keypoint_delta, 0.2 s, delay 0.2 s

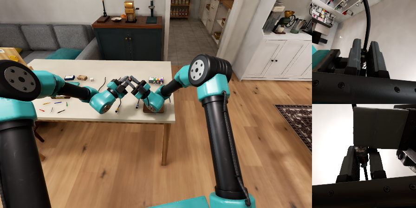R -135 432 604, -69 -68 26, -67 46 -58, 18. L -158 455 637, 62 -26 74, -53 -83 15, 14. Camera 703, 0 71 70, 100 0 0

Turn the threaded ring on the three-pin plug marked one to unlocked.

R522476523443543449466555455 L500500500507510498493488502
